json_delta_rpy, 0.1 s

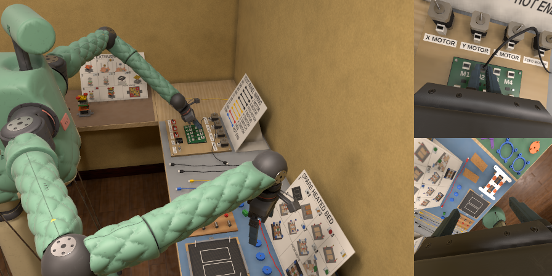R 730 -595 433, 0 0 -100, -65 -76 0, 110. L 752 532 54, 57 0 -82, -1 -100 -1, 14. Base. Camera 423 -1307 1246, 17 81 -56, 98 -19 2

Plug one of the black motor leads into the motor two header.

{"left": {"position": {"x": -0.4, "y": 0.2, "z": -3.1}, "rotation": {"roll": -0.2, "pitch": 0.0, "yaw": 0.1}, "grip": 0.00}}
